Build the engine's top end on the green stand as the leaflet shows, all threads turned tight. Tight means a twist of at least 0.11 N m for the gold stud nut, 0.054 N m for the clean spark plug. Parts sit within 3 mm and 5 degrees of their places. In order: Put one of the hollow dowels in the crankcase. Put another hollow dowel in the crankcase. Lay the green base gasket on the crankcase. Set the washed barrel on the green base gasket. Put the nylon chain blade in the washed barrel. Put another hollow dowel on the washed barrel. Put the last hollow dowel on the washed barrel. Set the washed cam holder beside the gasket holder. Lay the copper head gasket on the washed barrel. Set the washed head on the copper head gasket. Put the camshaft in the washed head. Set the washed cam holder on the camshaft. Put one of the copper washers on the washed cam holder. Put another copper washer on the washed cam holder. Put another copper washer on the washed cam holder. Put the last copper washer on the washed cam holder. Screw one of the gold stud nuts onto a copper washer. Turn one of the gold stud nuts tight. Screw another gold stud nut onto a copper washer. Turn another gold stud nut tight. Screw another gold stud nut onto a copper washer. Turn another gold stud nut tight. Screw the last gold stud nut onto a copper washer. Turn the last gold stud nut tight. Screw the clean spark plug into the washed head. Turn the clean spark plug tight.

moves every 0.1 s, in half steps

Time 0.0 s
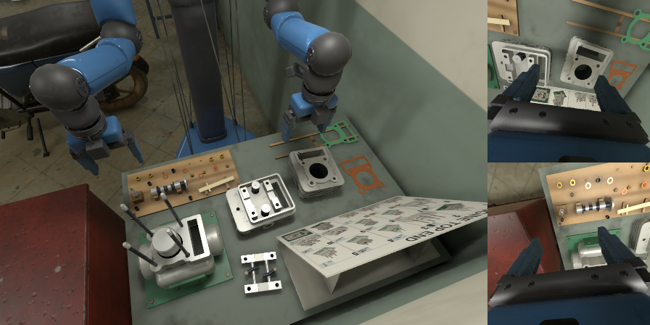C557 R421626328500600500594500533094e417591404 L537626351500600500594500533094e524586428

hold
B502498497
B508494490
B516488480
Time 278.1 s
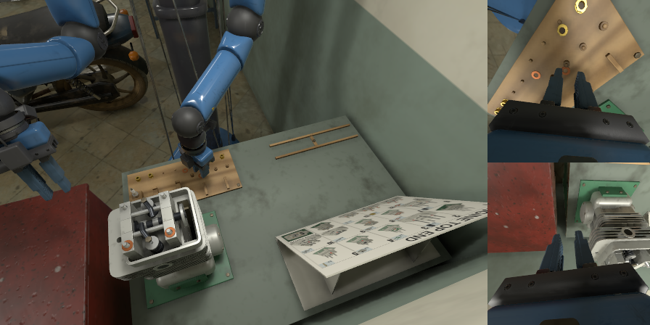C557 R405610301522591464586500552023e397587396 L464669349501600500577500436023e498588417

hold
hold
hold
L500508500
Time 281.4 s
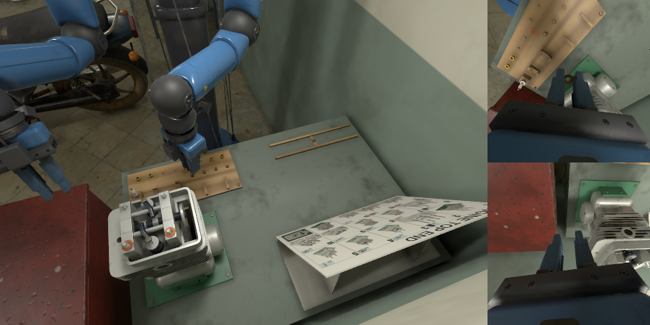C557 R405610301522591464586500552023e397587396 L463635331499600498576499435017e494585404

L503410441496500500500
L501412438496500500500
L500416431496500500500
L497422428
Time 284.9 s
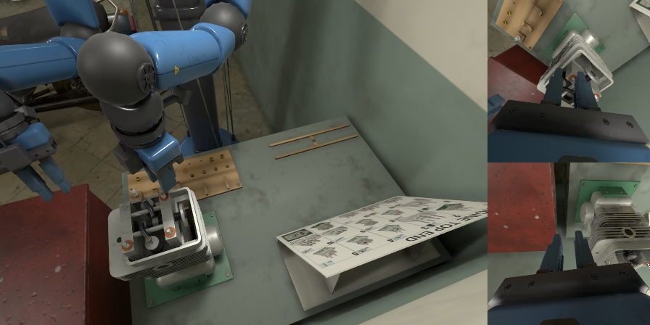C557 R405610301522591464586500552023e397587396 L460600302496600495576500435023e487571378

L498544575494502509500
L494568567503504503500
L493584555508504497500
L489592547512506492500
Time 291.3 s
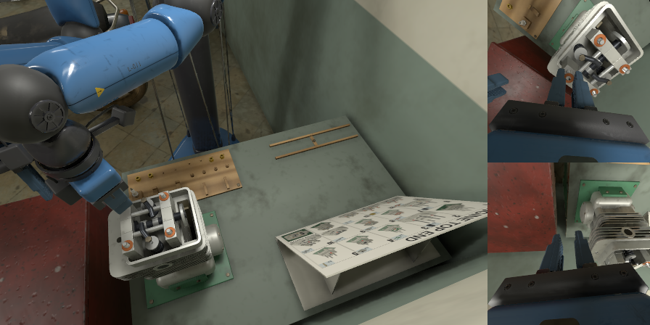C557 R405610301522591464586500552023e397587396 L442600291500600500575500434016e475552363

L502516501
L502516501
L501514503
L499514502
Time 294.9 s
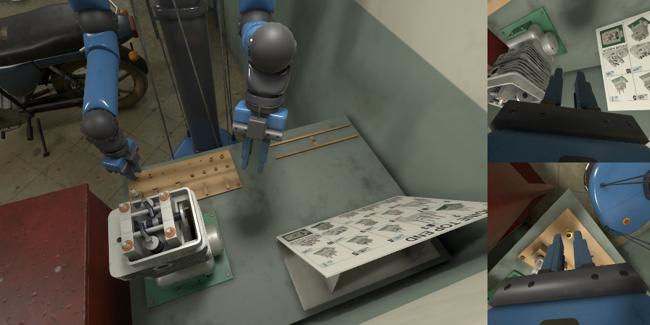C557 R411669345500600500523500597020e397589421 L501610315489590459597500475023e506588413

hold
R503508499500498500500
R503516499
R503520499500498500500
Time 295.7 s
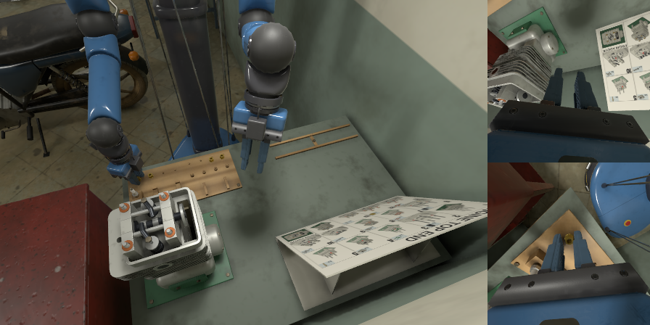C557 R412675345500600500522500598020e398589419 L501610315489591459597500475023e506588413

hold
hold
hold
R500500500500500500488
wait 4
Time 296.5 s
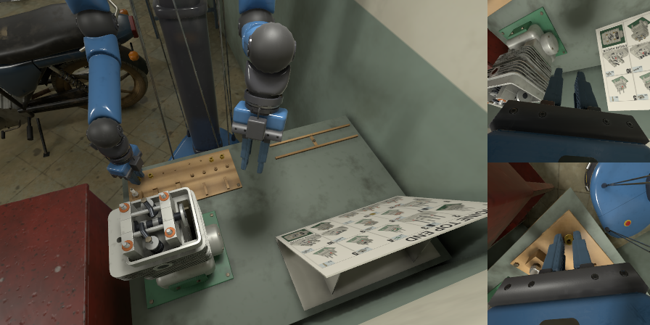C557 R412675345500600500522500598013e398589419 L501610315489591459597500475023e506588413

hold
hold
R500500500500500500495
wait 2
R500482500
R500466500500498500500
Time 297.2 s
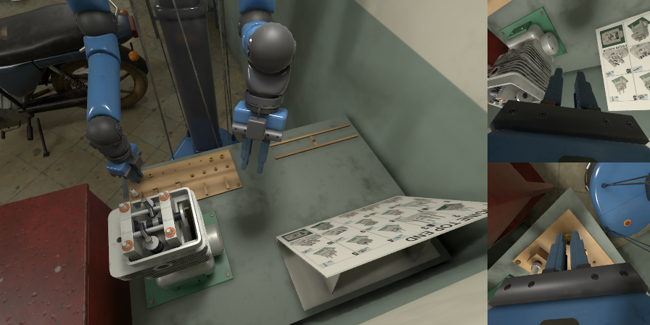C557 R412673345500600500521500598013e398589419 L501610315489591459597500475023e506588413

R499456493504496502500
R498450484506494502500
R496438466507488505500
R495428448506482507500
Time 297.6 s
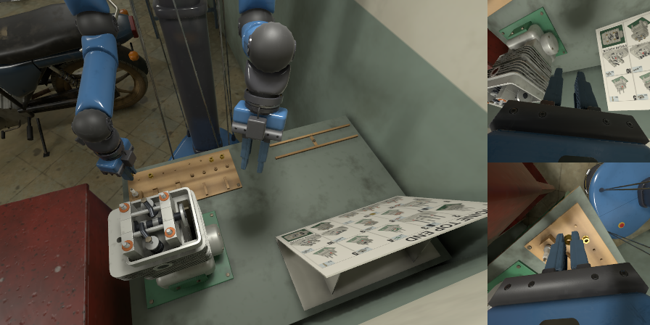C557 R411660340497600503514497599013e398589417 L501610316489591459597500475023e506588413

R496424431502478505500
R496426420498476504500
R498430415494474504500
R502434410490474503500
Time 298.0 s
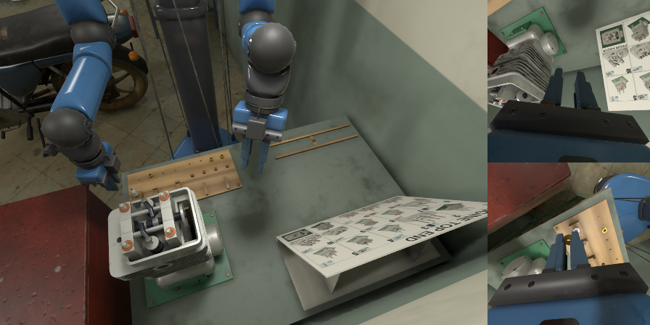C557 R411644322493600500495500600013e401589402 L501610315489591459597500475023e506588413

R505440407491474501500
R510442407493474501500
R515440409495474502500
R521438411497476503500
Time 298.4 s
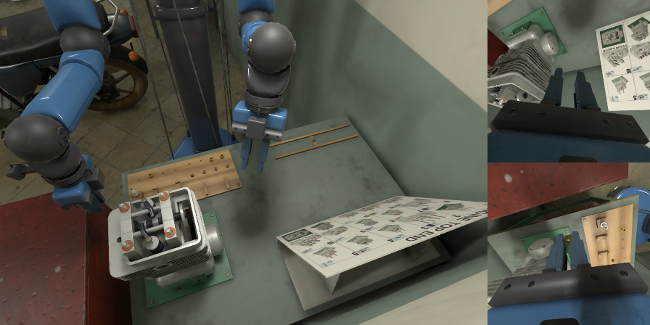C557 R413631301493600494475504597013e403584385 L501610315489591459597500475023e506588413

R526434415501476503500
R533428423504474502500
R542426433506474500500
R550426440507474499500
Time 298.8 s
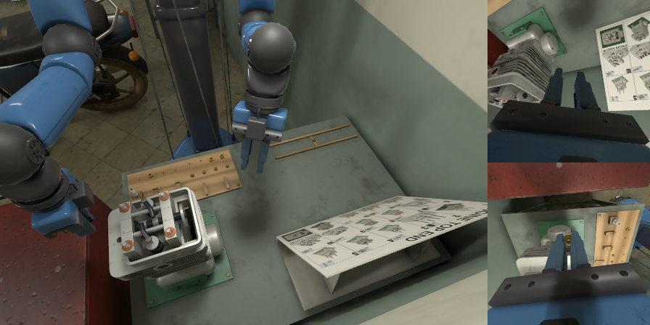C557 R422615285493600496456500590013e409574365 L501610315489591459597500475023e506588413

R560426449507472499500
R569430457508472497500
R581444466507470494500
R586458474503470493500
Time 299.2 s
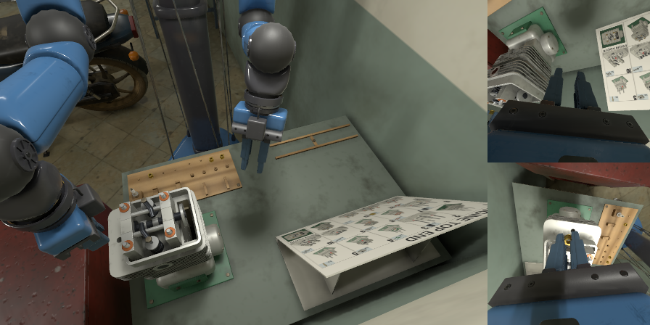C557 R438601276496600501437497578013e417561351 L501610315489591459597500475023e506588413

R571478484499476493500
R549492492499484493500
R523498496500492496500
hold
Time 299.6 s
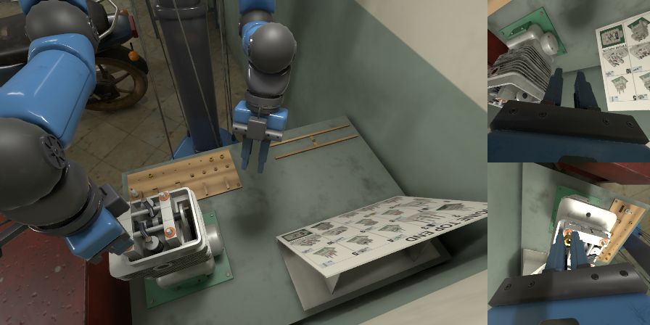C557 R448599274500600500429500571013e422556348 L502610316489591459597500475023e506588413

hold
hold
R499506502
R501512503
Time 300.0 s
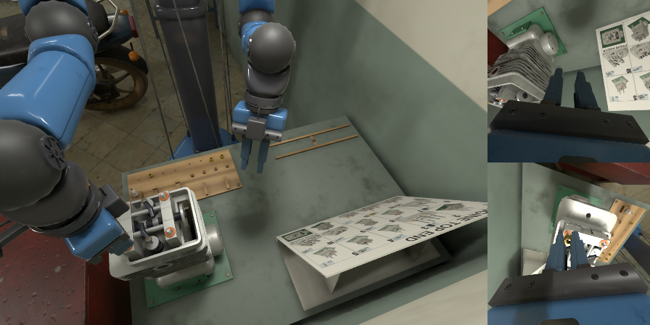C557 R447600274500600500429500571013e421556348 L501610315489591459597500475023e506588413

R499514502
R500512500
R500508500
R500506500
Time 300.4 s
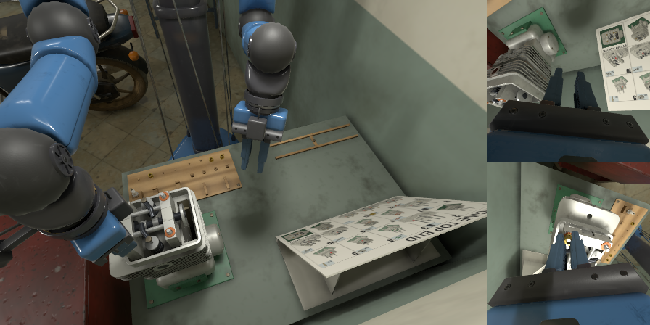C557 R448603274500600500429500571013e421557349 L501610315489591459597500475023e506588413

hold
hold
R497502501500546500500
R497502501500592500500
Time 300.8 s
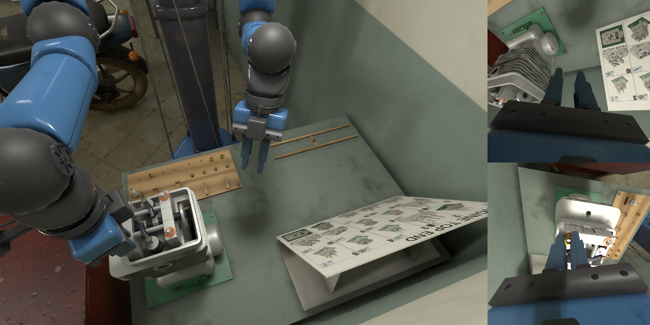C557 R448603274500600500448500586013e421557349 L502610316489591459597500475023e506588413

R497502501500608500500
R497502501500608500500
R497502501500608500500
R497502501500610500500
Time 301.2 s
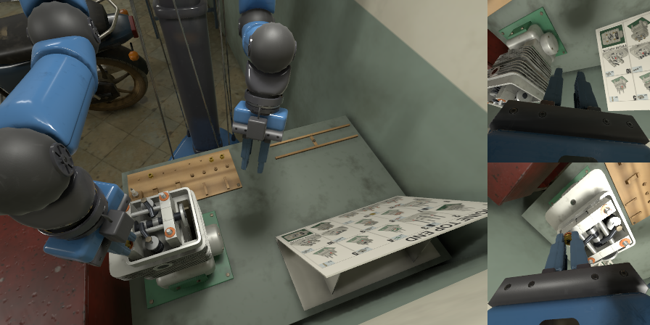C557 R448603274500600500528500596013e421557349 L502610316489591459597500475023e506588413

R499502502500610500500
R499502502500610500500
R499502502500608500500
R499502502500608500500
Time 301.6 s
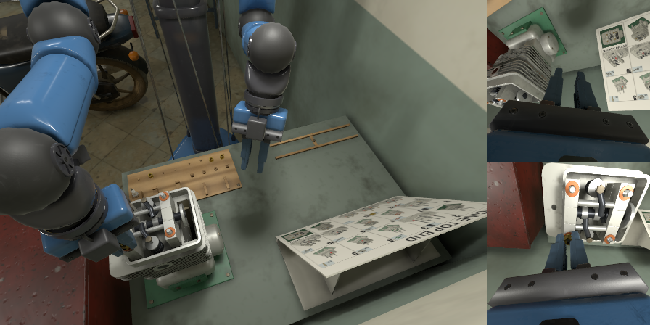C557 R448603274500600500590500545013e421557349 L501610315489591459597500475023e506588413

R499502502500610500500
R499502502500610500500
R499502502500608500500
R499502502500608500500
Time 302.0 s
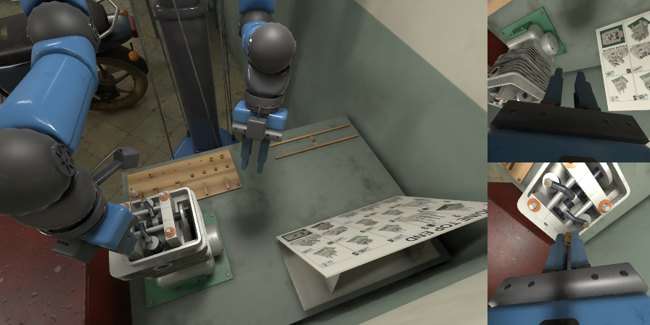C557 R448603274500600500593500464013e421557349 L501610315489591459597500475023e506588413

R499502502500610500500
R499502502500610500500
R499500502498608499500
R499500502498608499500
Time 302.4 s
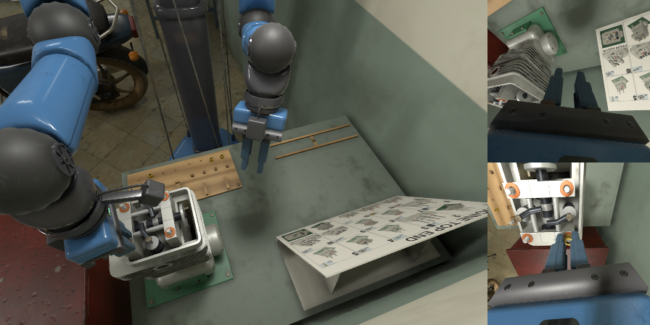C557 R448603274500600499536499407013e421557349 L501610315489591459597500475023e506588413

R499500502500608500500
R500500500500608500500
R500500500500608500500
R500500500498608499500
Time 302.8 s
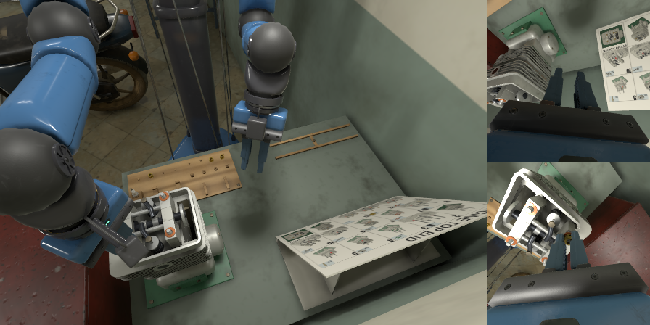C557 R448603274500600500455499411013e421557349 L501610316489591459597500475023e506588413

R500500500498608499500
R500500500500600500500
R500500500500562500500
R500500500500522500500
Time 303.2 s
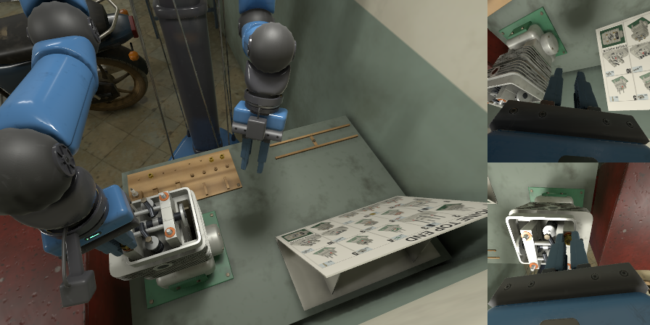C557 R448603274500600500413499450013e422557349 L501610316489591459597500475023e506588413

hold
hold
R500500500500500500510
R500500500500500500507
hold
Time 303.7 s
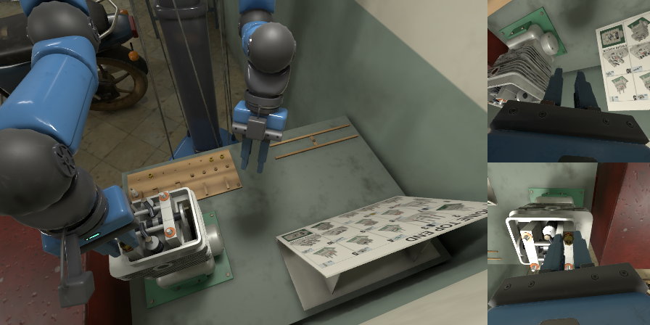C557 R448603274500600500413499451023e422557349 L501610315489591459597500475023e506588413

hold
R499500502500492500500
R499498502500454500500
R500498500500416500500
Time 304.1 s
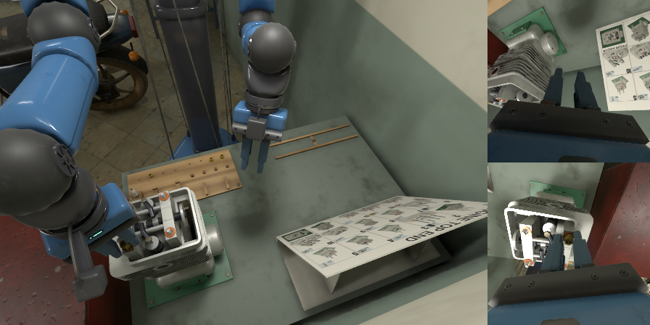C557 R447603274500600500427499431020e421557349 L501610315489591459597500475023e506588413

R500498500500398500500
R500500500500396500500
R500500500500396500500
R500500500500394500500
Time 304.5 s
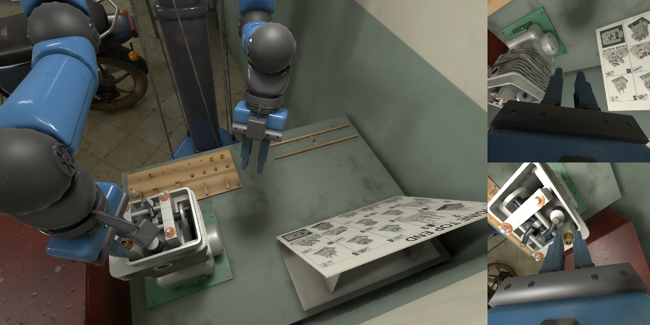C557 R448603274500600499489499401020e421557349 L501610315489591459597500475023e506588413

R499498502500396500500
R499498502502396501500
R500500500502394501500
R500500500500394500500
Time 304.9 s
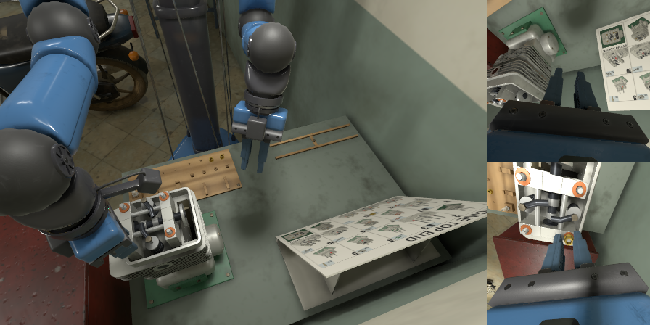C557 R447603274500600500572500430020e421557349 L501610315489591459597500475023e506588413

R500498500500396500500
R500498500500396500500
R500500500500396500500
R499500502500396500500
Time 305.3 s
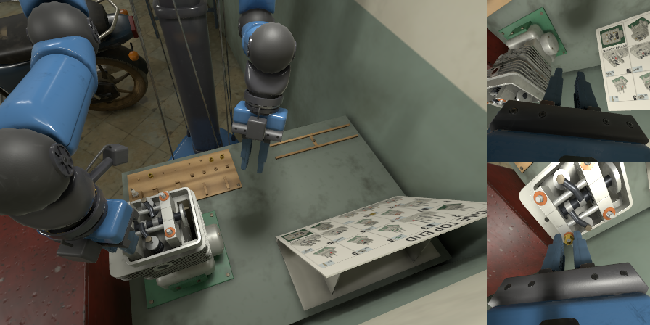C557 R447603274500600499600500502020e421557349 L501610315489591459597500475023e506588413

R499498502500394500500
R500498500500394500500
R500500500499396502500
R500500500499396502500
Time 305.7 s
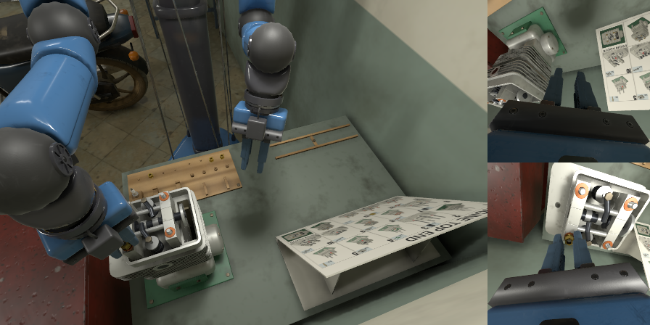C557 R447603274500600499567501574020e421557349 L501610315489591459597500475023e506588413

R500500500502396501500
R500498500502396501500
R499498502500394500500
R499500502500394500500
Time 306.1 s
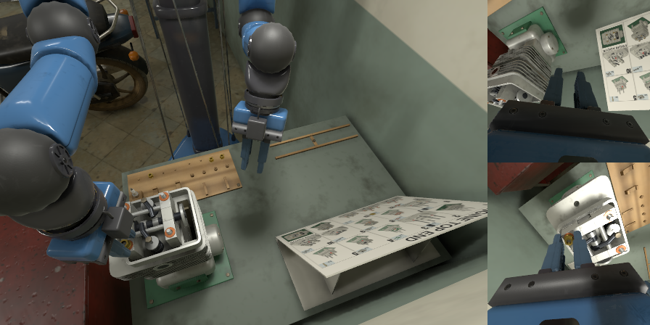C557 R447603274500600500493500600020e421557349 L501610315489591459597500475023e506588413

R500500500500396500500
R500498500500396500500
R500498500500396500500
R500498500500402500500
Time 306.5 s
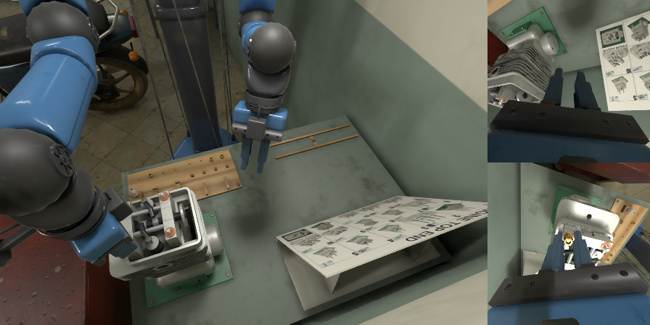C557 R447603274500600500424500565020e421557349 L501610315489591459597500475023e506588413

R500500500500440500500
R500500500500480500500
hold
hold
R499498502500500500489
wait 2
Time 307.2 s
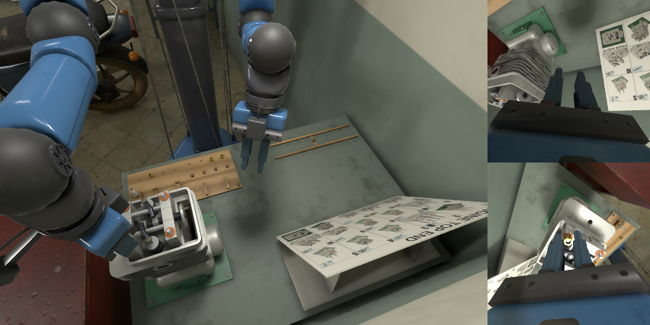C557 R447603274500600500414500550020e421557349 L501610315489591459597500475023e506588413

hold
hold
R499500502
R499500502500508500500
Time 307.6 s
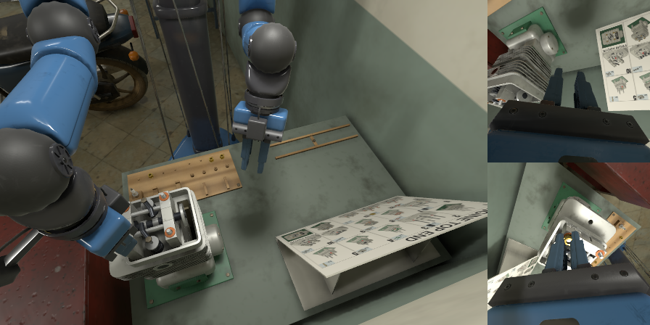C557 R447603274500600500414500550013e421557349 L502610315489591459597500475023e506588413

R499500502500546500495
R499500502500584500500
R499500502500600500500
R499500502500604500500
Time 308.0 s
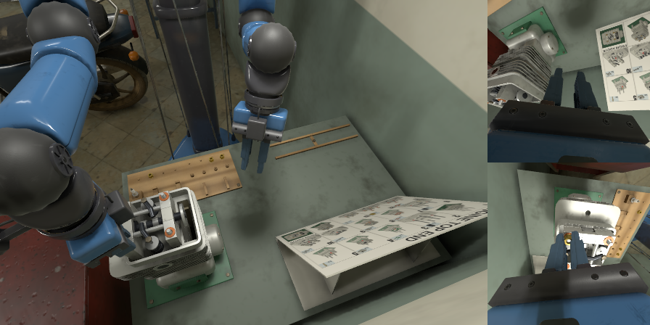C557 R447603274500600500451500587013e421557349 L501610315489591459597500475023e506588413

R499500502500606500500
R499500502500606500500
R500500500500604500500
R500500500500604500500
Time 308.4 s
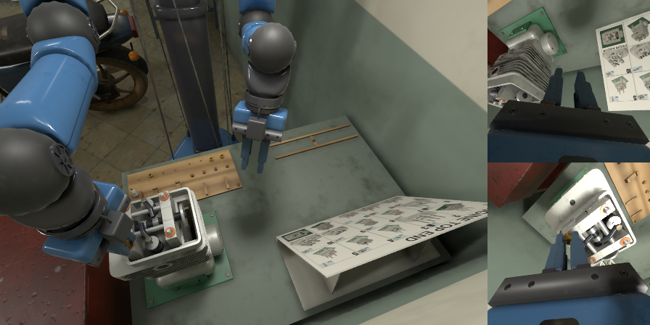C557 R447603274500600500529500596013e421557349 L501610315489591459597500475023e506588413

R500500500500606500500
R500500500500606500500
R500500500500604500500
R500500500498604499500
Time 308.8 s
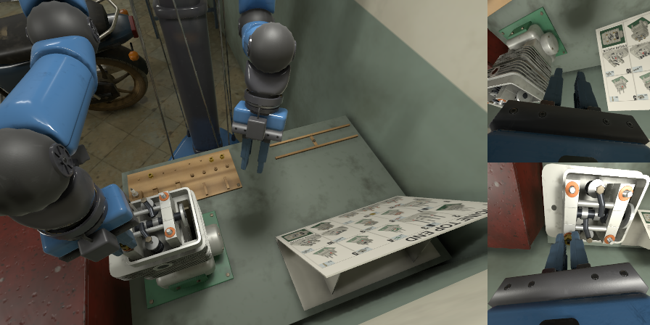C557 R447603274500600500589500545013e421557349 L501610316489591459597500475023e506588413

R500500500498604499500
R498500499500606500500
R498500499500606500500
R498500499500604500500
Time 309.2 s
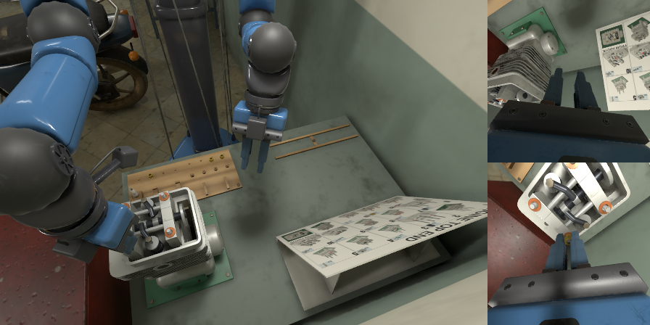C557 R448603274500600500597500476013e421557349 L501610316489591459597500475023e506588413

R498500499500604500500
R498500499500606500500
R498500499500606500500
R498500499498604499500
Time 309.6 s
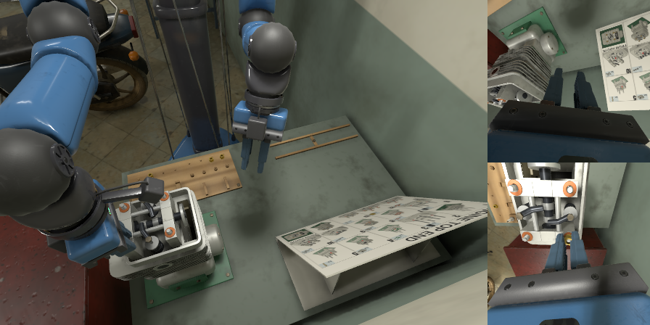C557 R448603274500600500541500409013e421557349 L502610316489591459597500475023e506588413

R498500499498604499500
R497500501500606500500
R497500501500606500500
R497500501500604500500
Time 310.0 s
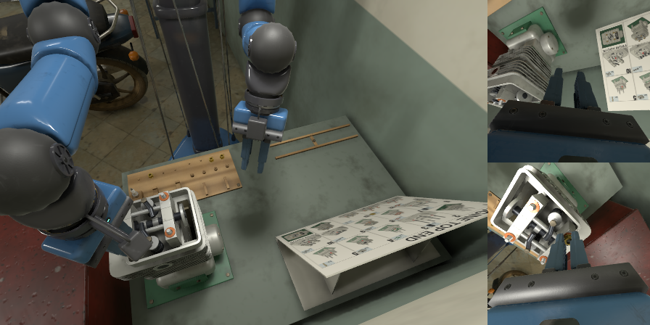C557 R448603274500600500462500407013e421557349 L502610315489591459597500475023e506588413

R497500501500604500500
R497500501500598500500
R497500501500560500500
R497500501500520500500
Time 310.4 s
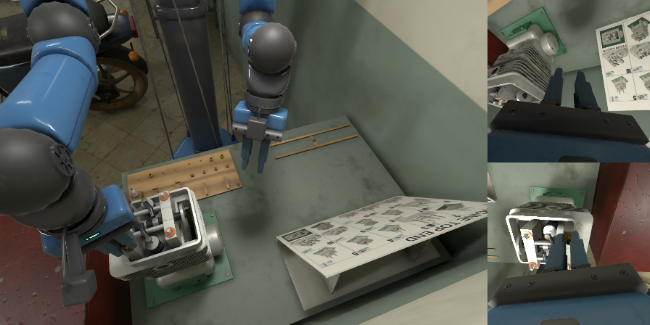C557 R448603274500600499414500449013e421557349 L502610315489591459597500475023e506588413

hold
hold
R497500501499500502510
R497500501499500502507
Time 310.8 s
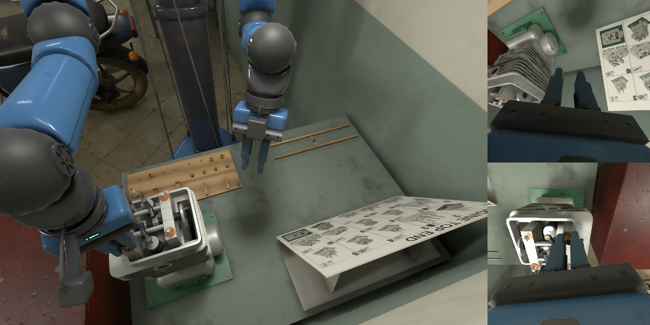C557 R448603274500600499413500451013e421557349 L502610315489591459597500475023e506588413

hold
hold
hold
hold
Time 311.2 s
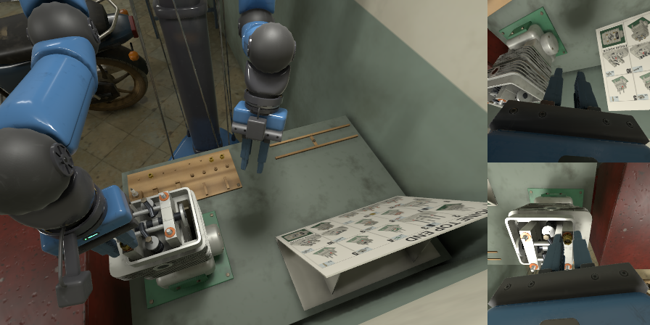C557 R447603274500600499413499451020e421557349 L501610315489591459597500475023e506588413

R502500501500476500500
R502500501500432500500
R502500501500404500500
R500498500500396500500
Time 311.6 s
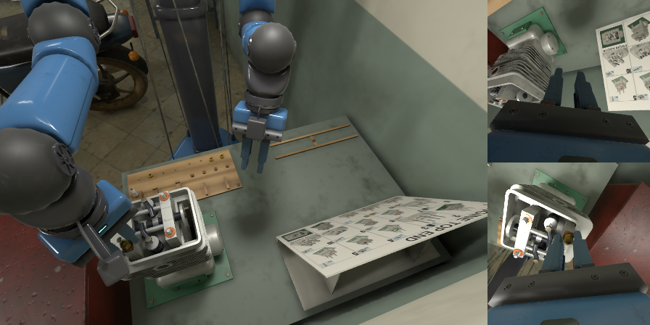C557 R447603274500600499450499413020e421557349 L501610315489591459597500475023e506588413

R499498502502396501500
R499500502502396501500
R500500500500394500500
R500498500500396500500
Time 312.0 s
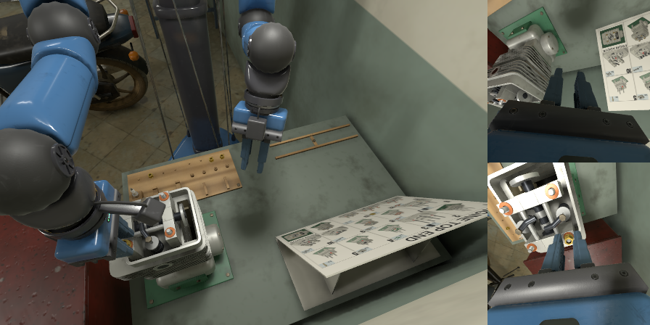C557 R447603274500600499529499404020e421557349 L501610315489591459597500475023e506588413

R500498500500396500500
R500500500500396500500
R500500500500396500500
R500500500500394500500
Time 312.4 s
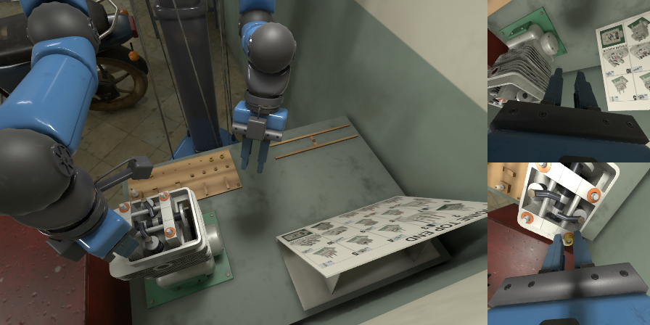C557 R447603274500600499589500454020e421557349 L501610315489591459597500475023e506588413

R500498500500394500500
R499498502500396500500
R499500502500396500500
R500500500501396503500
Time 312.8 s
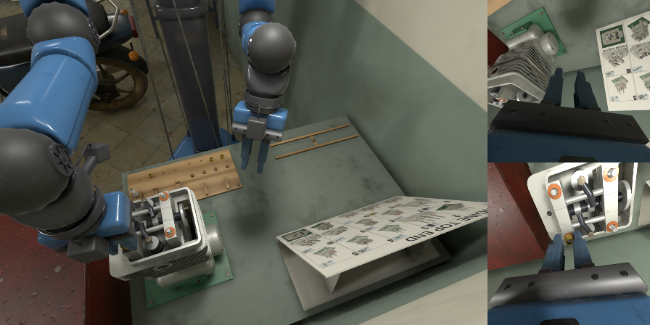C557 R447603274500600500595500532020e421557349 L501610315489591459597500475023e506588413

R500500500499396502500
R502498501500394500500
R499500502500394500500
R500500500500396500500
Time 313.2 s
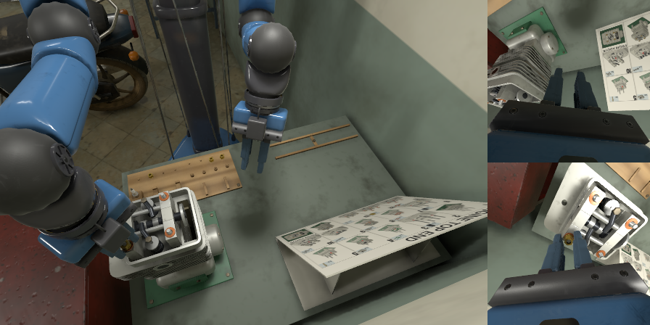C557 R447603274500600499542500591020e421557349 L501610315489591459597500475023e506588413

R500500500500396500500
R500498500500394500500
R500498500499396502500
R500498500499396502500
